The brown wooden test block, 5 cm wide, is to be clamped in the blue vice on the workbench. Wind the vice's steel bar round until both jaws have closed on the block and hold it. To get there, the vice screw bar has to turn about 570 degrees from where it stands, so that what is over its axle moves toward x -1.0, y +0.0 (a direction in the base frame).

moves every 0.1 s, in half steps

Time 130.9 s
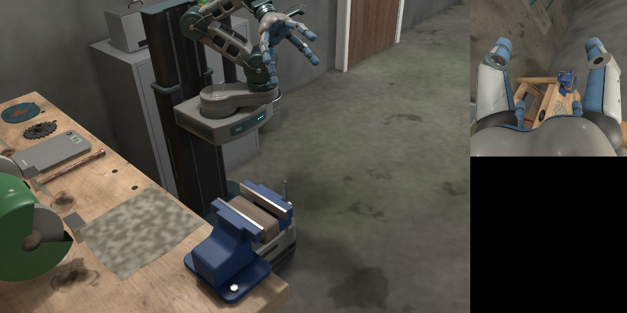C535 R528622529533553422422468446160t500407658i593500658m500593658r407500658e455613607

Rm500503499
Rm500513494
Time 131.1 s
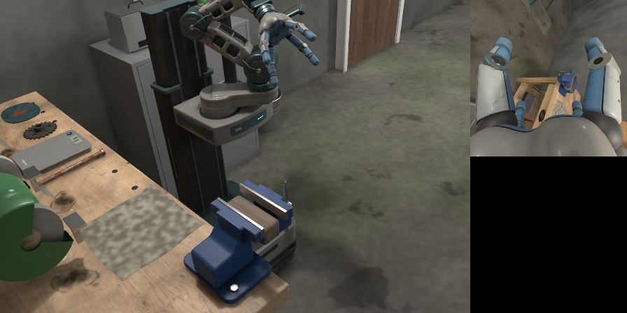C535 R528622529533553422422468446160t500407658i593500658m500595657r407500658e455613607

Rm500513494
Rm500513493
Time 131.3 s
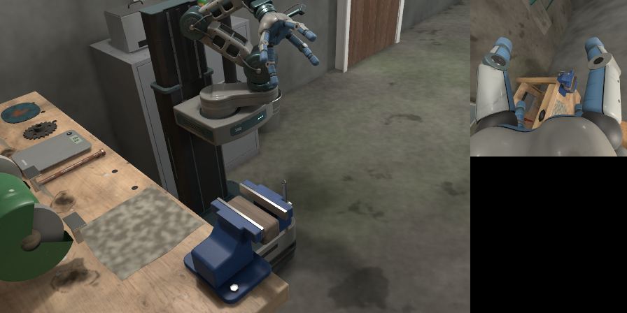C535 R528622529533553422422468446160t500407658i593500658m500604653r407500658e455613607

Rm500511493
Rm500509494
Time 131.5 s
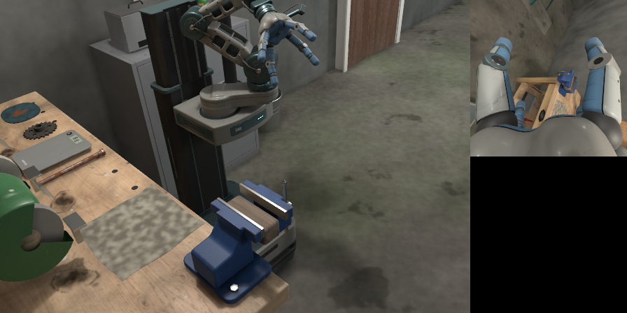C535 R528622529533553422422468446160t500407658i593500658m500610649r407500658e455613607

Rm500509494
Rm500508494
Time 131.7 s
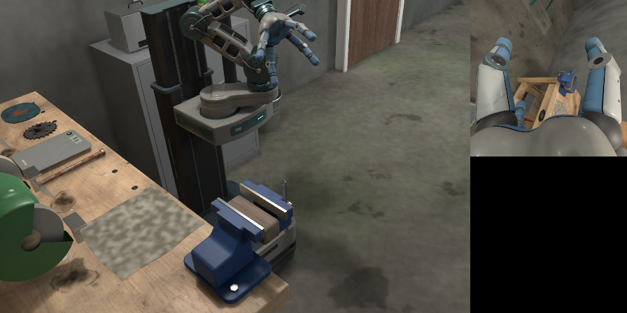C535 R528622529533553422422468446160t500407658i593500658m500616645r407500658e455613607

hold
Rm500504496
Rm500504496
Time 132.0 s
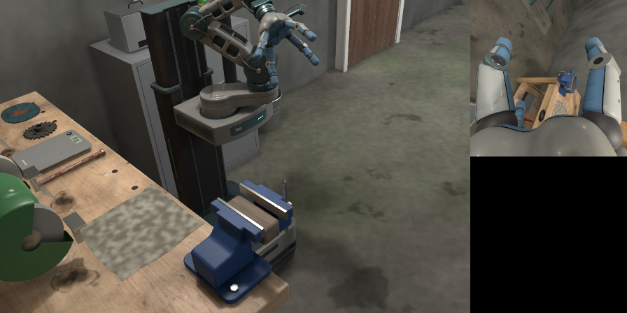C535 R528622529533553422423468446160t500407658i593500658m500619642r407500658e455613607

Rm500504496
Rm500504496
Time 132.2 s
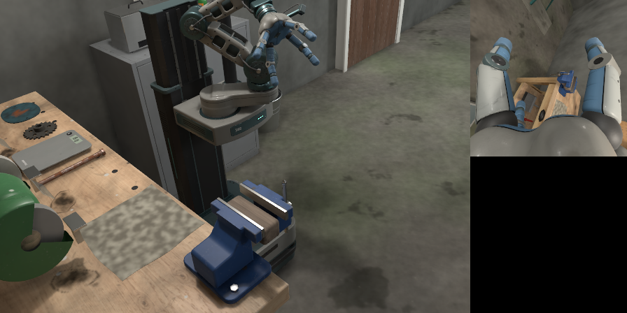C535 R528622529533553422422468446160t500407658i593500658m500622640r407500658e455613607

Rm500504496
R501504490
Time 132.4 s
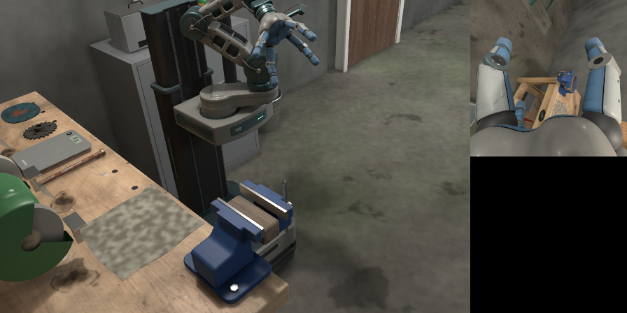C535 R528622529533553422422468446160t500407658i593500658m500624638r407500658e455613607

R503512476501502502500m500502498
R506524450505504505500
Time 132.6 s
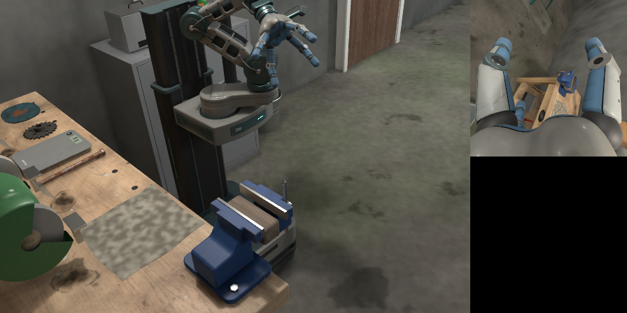C535 R528624527532554422422467446160t500407658i593500658m500626636r407500658e456612606

R511536426509506507500
R511542412509506507500
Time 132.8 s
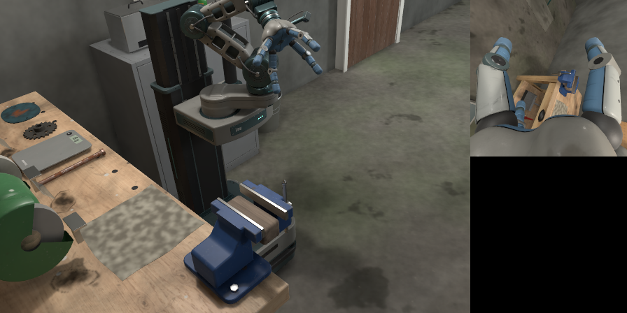C535 R529627519529557423422467447160t500407658i593500658m500626636r407500658e457610601

R509546409509506507500
R511544412509504507500
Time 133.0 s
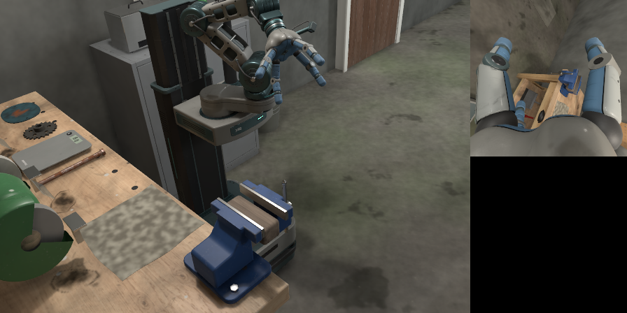C535 R530632510525560424422467448160t500407658i593500658m500626636r407500658e459605595

R511544410508504508500
R512544408508504508500
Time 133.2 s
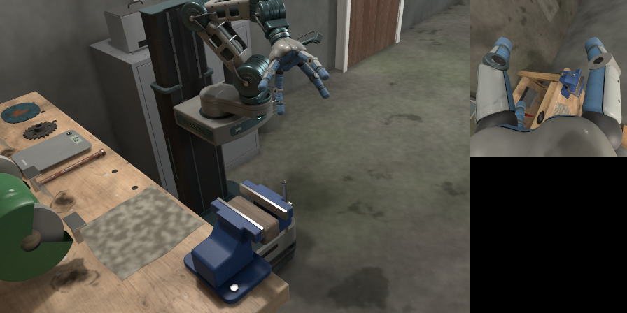C535 R531637500522563426422466448160t500407658i593500658m500626636r407500658e463599590

R511544410507506506500
R509536426505504504500
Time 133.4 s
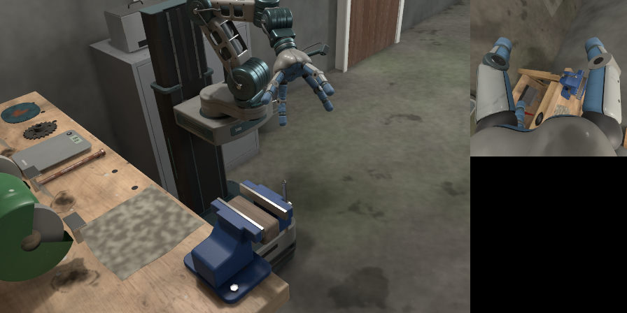C535 R532642490518566427422465449160t500407658i593500658m500626636r407500658e469593584

R506526450503502503500
R504512472
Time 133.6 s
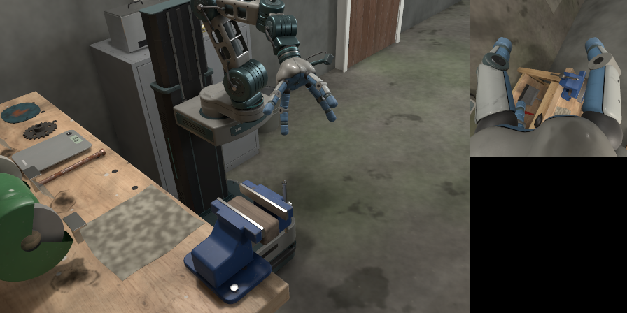C535 R532645485516568428422465449160t500407658i593500658m500626636r407500658e473590580

R501504488500500500500
hold
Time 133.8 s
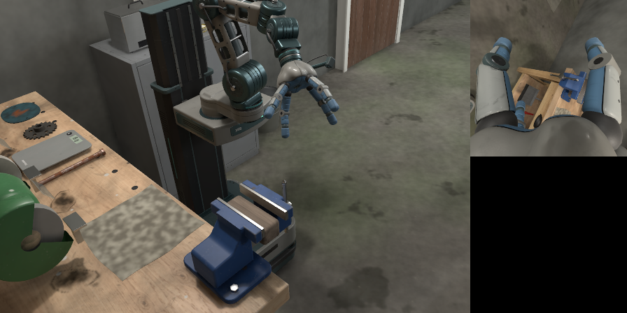C535 R533646483516568429422465449160t500407658i593500658m500626636r407500658e474589579

R499498502
hold
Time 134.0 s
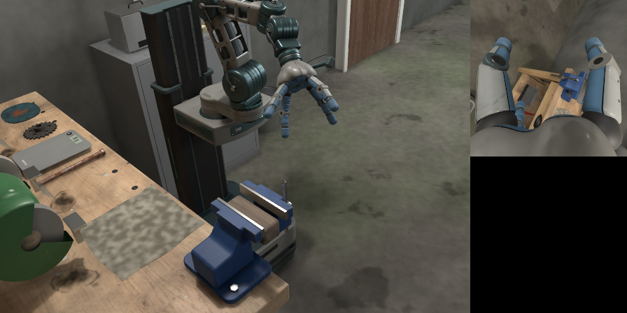C535 R533645483516568429422465449160t500407658i593500658m500626636r407500658e474589579

R500510494502502501500
R500528485503504503500
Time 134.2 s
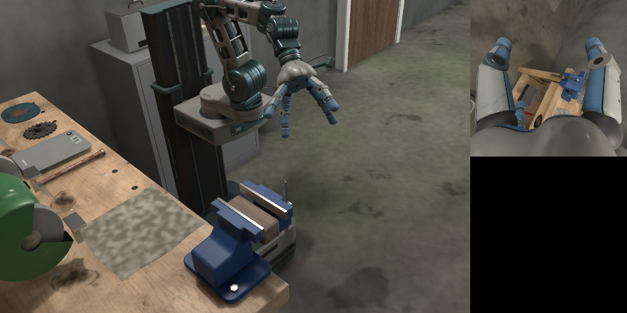C535 R533646483516568429421465449160t500407658i593500658m500626636r407500658e474589579

R500554471506506508500
R499580458511508512500
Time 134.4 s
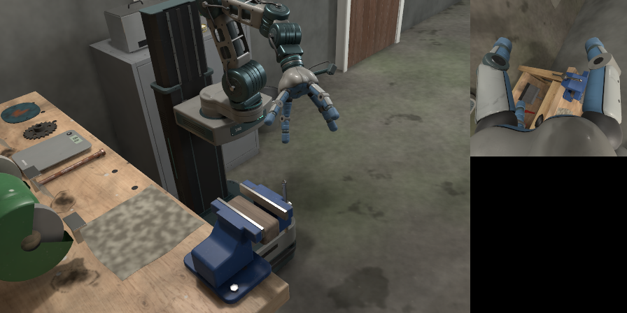C535 R532651480512570430421464450160t500407658i593500658m500626636r407500658e478587576

R498598449515510513500
R494602448515510513500
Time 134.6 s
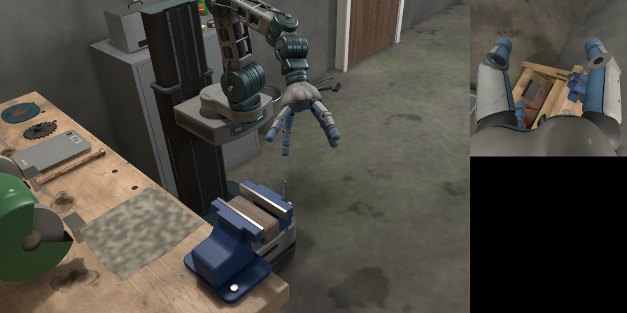C535 R532662475506575434421463451160t500407658i593500658m500626636r407500658e486585568

R492600448513510512500
R492596448513510512500
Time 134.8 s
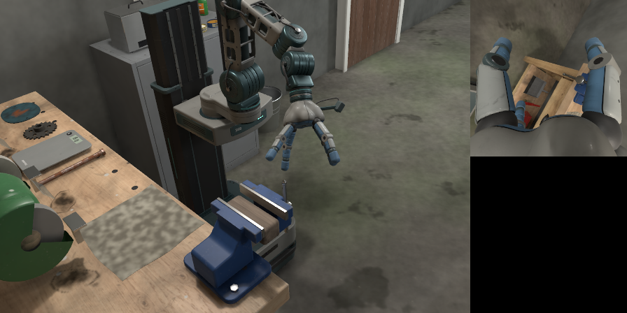C535 R531672470500578437421462452160t500407658i593500658m500626636r407500658e495585559

R491590450509508511500
R491584452507504506500
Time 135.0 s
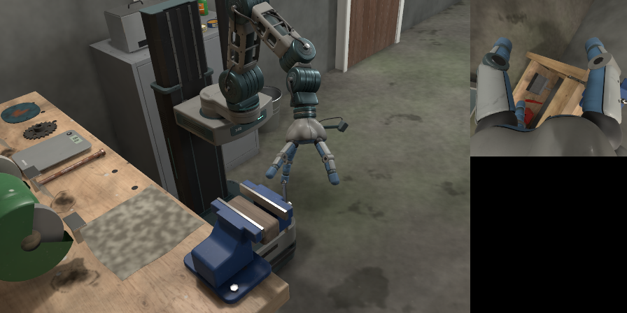C535 R530682464495581441421461453160t500407658i593500658m500626636r407500658e502587550

R488576453503502503500
R485568452
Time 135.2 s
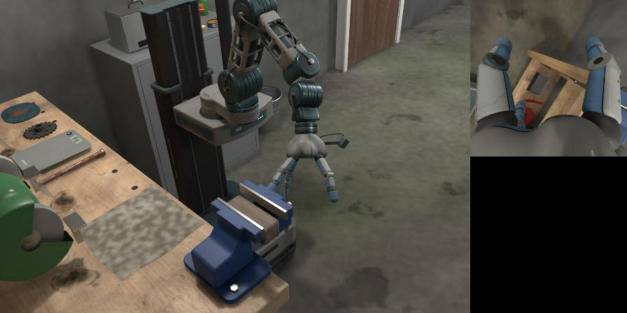C535 R528691459493582443421460453160t500407658i593500658m500626636r407500658e506590542

R496564457
R510560465
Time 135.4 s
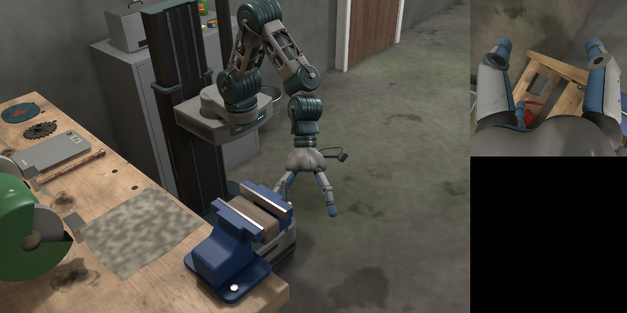C535 R527698455493582443421460453160t500407658i593500658m500626636r407500658e508594535

R526554466
R539542459
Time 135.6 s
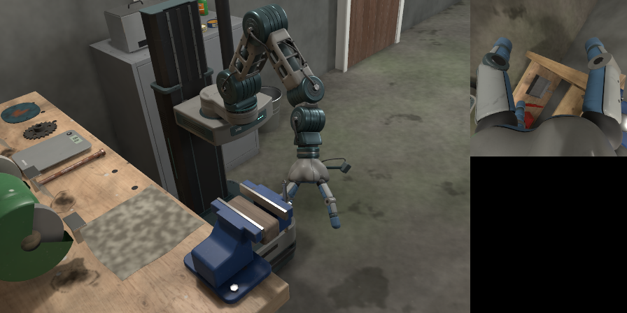C535 R530704451493582443421460453160t500407658i593500658m500626636r407500658e512598530

R548526449
R554508442
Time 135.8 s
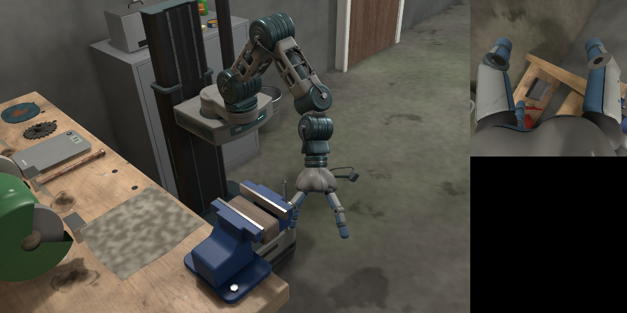C535 R534707446492582443421460454160t500407658i593500658m500628634r407500658e516603526

R559482440m500498502
R559456438m500497503
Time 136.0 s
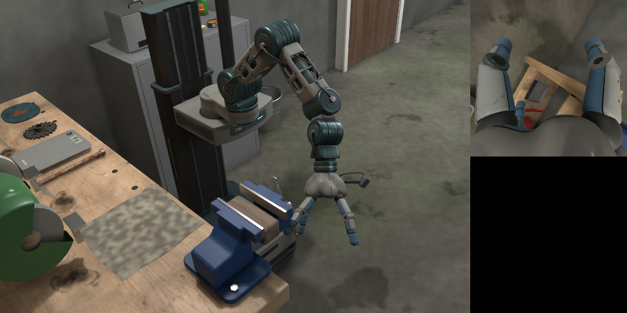C535 R539706440492581442420460455160t500407658i593500658m500628633r407500658e519606524

R547430451
R532408468m500498502
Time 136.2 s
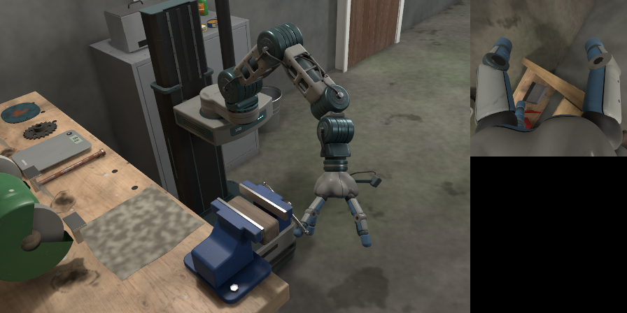C535 R545700434493581442420461455160t500407658i593500658m500625637r407500658e520608523

R507398491m500499500
R484398514m500501499
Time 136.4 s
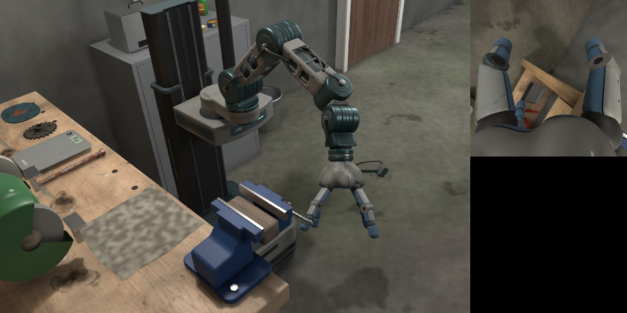C535 R546690433494582443420461454160t500407658i593500658m500620642r407500658e518605525

R461414537m500504496
R441434554m500509493
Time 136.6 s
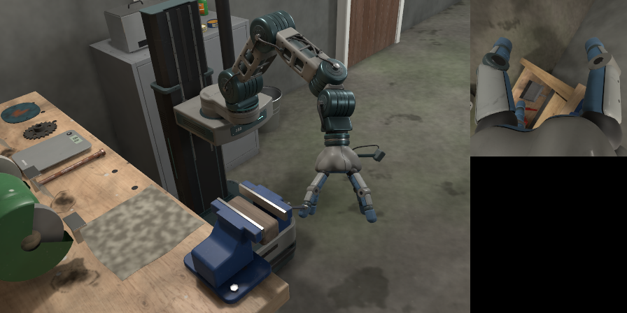C535 R543681436495582443421461452160t500407658i593500658m500615645r407500658e514599530

R429468567
R422500571
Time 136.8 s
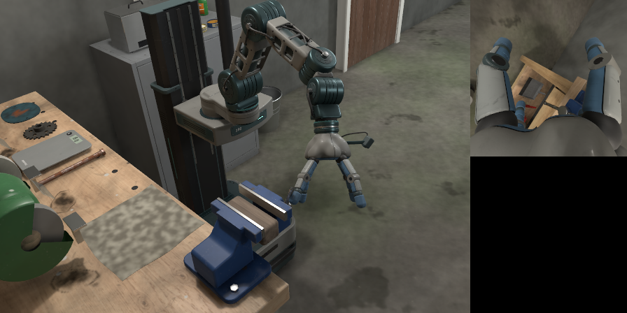C535 R538677443495581442422461451160t500407658i593500658m500616645r407500658e509593536

R423538566e455474533
R433566554m500505496
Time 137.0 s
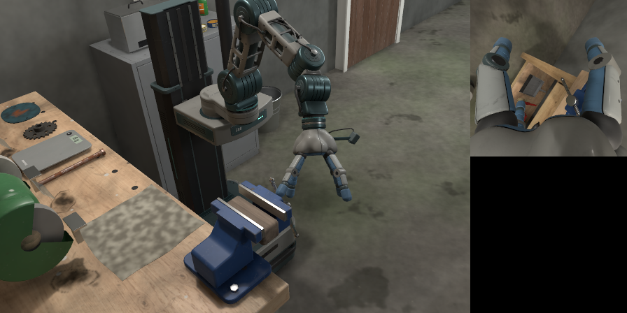C535 R532680450495581441423459450160t500407658i593500658m500620642r407500658e504590540

R450588536m500504496
R481600515m500504496
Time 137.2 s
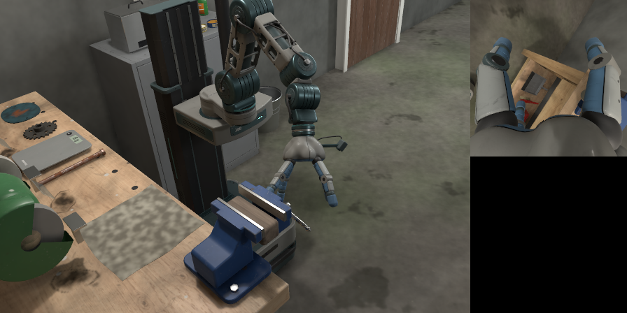C535 R525688453493581441423459452160t500407658i593500658m500627636r407500658e503591539

R513600491m500503497
R533592470
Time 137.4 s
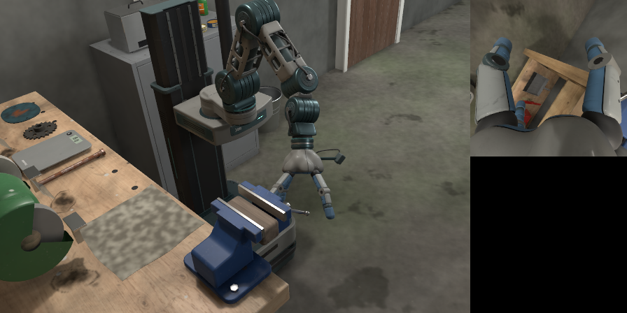C535 R526698452492581441422459453160t500407658i593500658m500632629r407500658e508594534

R550568450
R566544436
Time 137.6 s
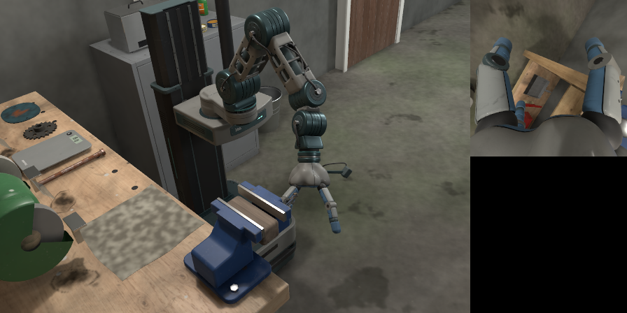C535 R530705447491581441421458455160t500407658i593500658m500633629r407500658e513600528

R572508431
R572474431
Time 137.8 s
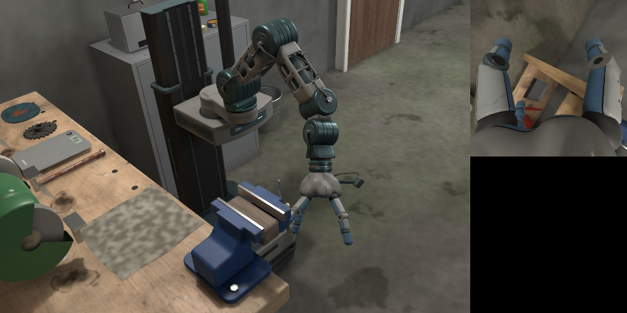C535 R536707440491581442420459456160t500407658i593500658m500632629r407500658e517606523

R560440442
R545416459
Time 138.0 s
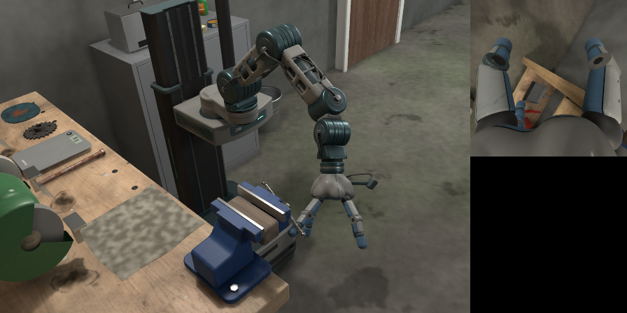C535 R543702434492581442420461455160t500407658i593500658m500629633r407500658e519608522

R518402482
R491396504m500501498
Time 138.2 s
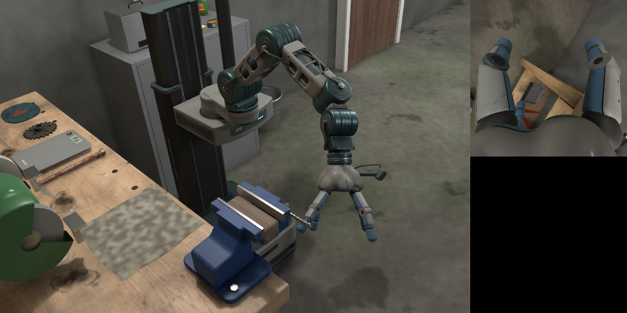C535 R545692432493582443420461454160t500407658i593500658m500625637r407500658e518606524

R467406528m500503497
R449424548m500503497
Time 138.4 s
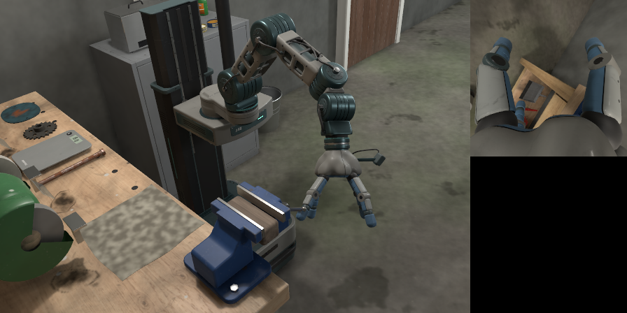C535 R543683434495582443421462453160t500407658i593500658m500620641r407500658e514600528

R434456563m500503497
R424488570
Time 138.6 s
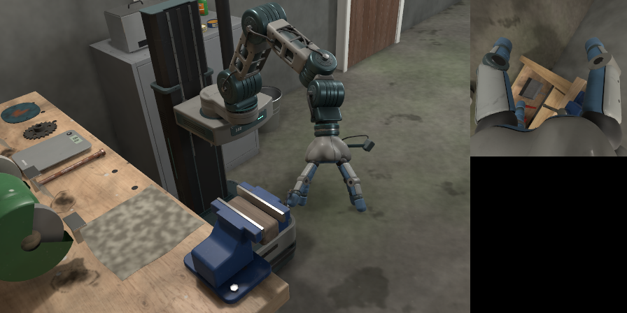C535 R538677440495581442422461452160t500407658i593500658m500618643r407500658e509594534

R427522569
R436550557m500507494
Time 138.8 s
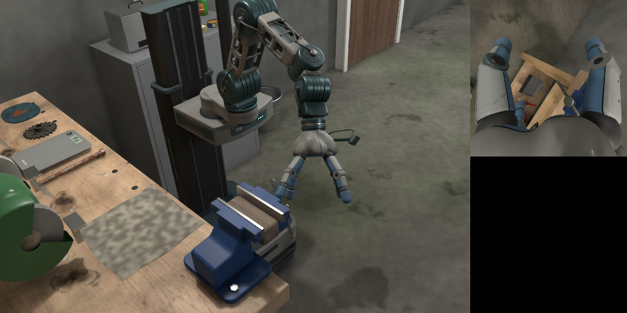C535 R531678447495581442423460451160t500407658i593500658m500619642r407500658e504591539

R453568541m500508493
R472572525m500506495
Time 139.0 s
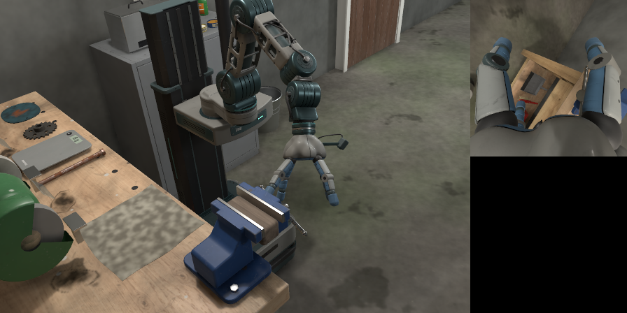C535 R525685451494581442422459452160t500407658i593500658m500626636r407500658e503590540

R492568512m500503497
R503564503m500499501
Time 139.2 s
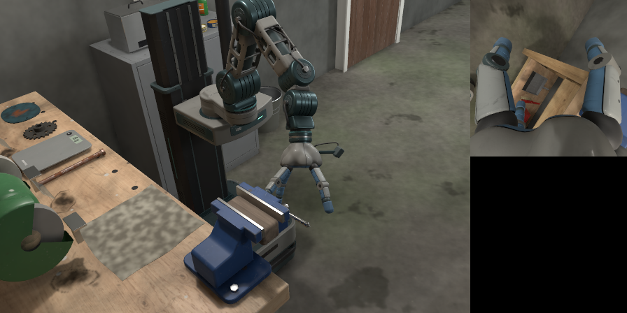C535 R524692453493581442422459453160t500407658i593500658m500631630r407500658e504592537

R510558494m500497503
R516556486m500497503
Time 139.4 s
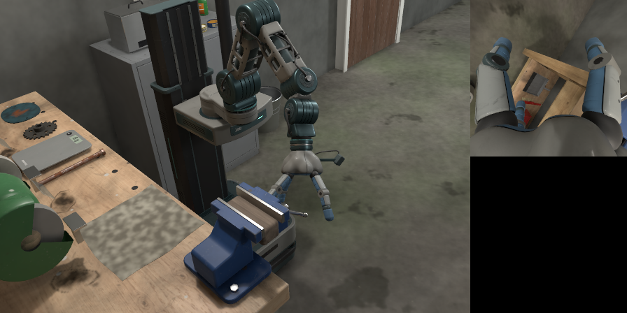C535 R525697452492581441422459453160t500407658i593500658m500632630r407500658e507594534

R519548483m500497503
R523538486
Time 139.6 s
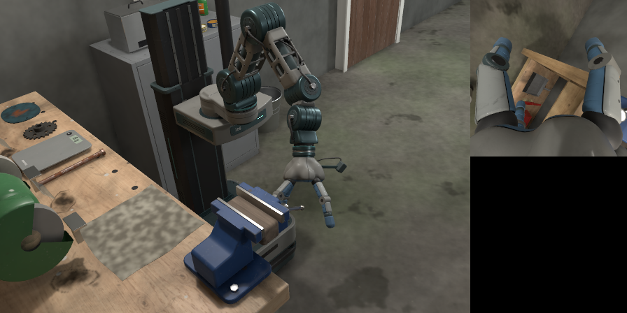C535 R525700450490579440421457456160t500407658i593500658m500633629r407500658e511597531

R524534490m500497504
hold
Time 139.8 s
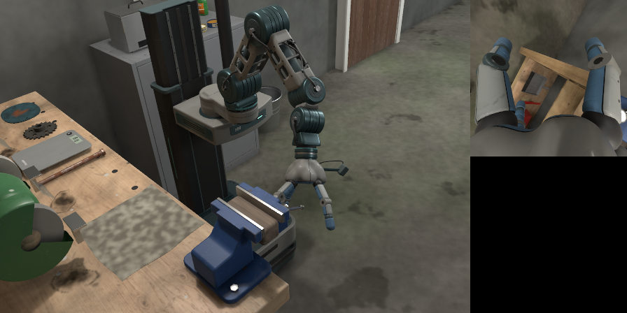C535 R525701449488578439421455459160t500407658i593500658m500633628r407500658e513598530

hold
hold
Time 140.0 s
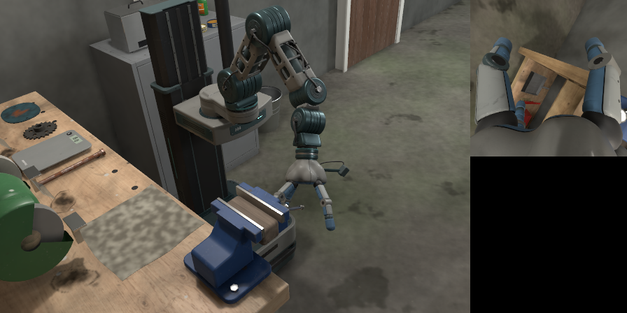C535 R525701449487577438421455460160t500407658i593500658m500633628r407500658e513598530

R516510509
R515494521
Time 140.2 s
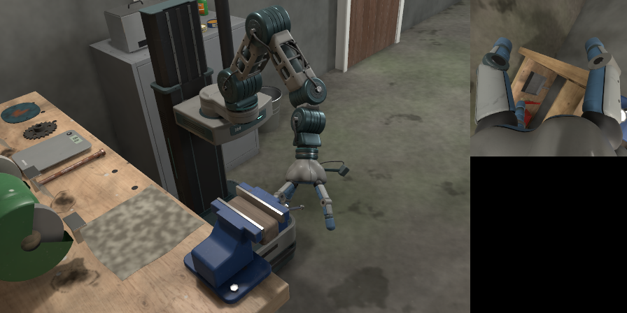C535 R525700449488578439421455459160t500407658i593500658m500633629r407500658e513598531

R523478542
R537468560
